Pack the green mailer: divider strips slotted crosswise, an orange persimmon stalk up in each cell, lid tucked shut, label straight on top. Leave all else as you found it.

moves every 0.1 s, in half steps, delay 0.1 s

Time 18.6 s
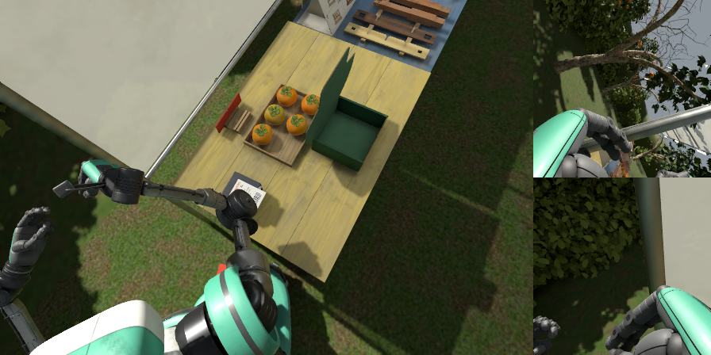C570 R366652300431565469459499591000t515540623i524549625m506550624r490543556l478542551e455696297 L335662285584463539537486408040t515481624i524426625m506426625r490460566l479461559e332719173

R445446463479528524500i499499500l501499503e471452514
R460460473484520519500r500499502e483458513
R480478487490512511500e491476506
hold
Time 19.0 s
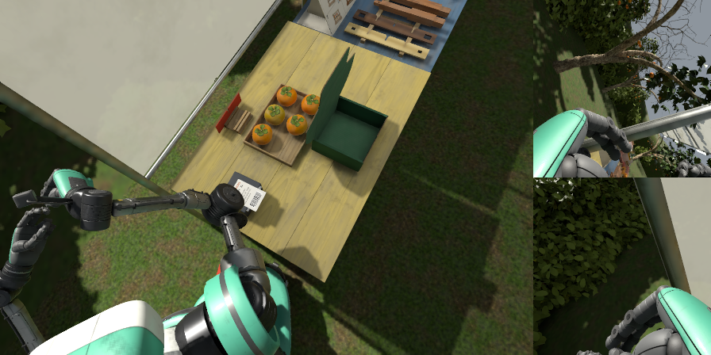C570 R355642293417550475476507597000t515540623i523550625m506551624r490542559l479540554e447687299 L335662284584463539537486408040t515481624i524426625m506426625r490460566l479461559e332719173

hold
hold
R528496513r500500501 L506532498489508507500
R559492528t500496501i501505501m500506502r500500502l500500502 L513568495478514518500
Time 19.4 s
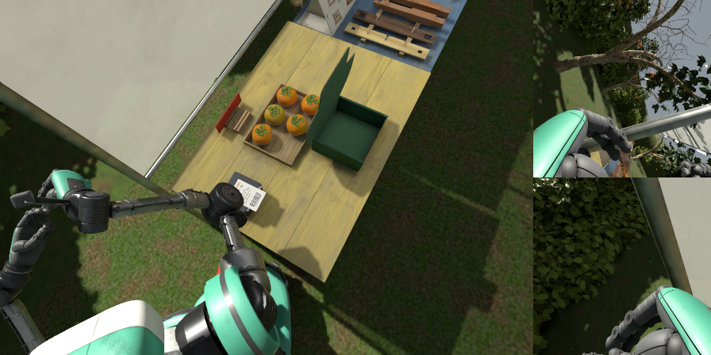C570 R355641293416549476476507597000t515540623i523550625m506551624r490541560l479540554e447686299 L336662284585464539537486408040t515481624i524426625m506426625r490460566l479461559e332719173

R582490538t500486501i501515501m501516502r500498503l500499504 L517592494469520525500
R594488542t500480501i501522500m500521501r500498504l500499504 L521600494466522528500
R597488545i500518500m500518500l501499503 L521604494464524530500
R597488545t500490500i500512499r500500502l500500502 L521606494464524530500
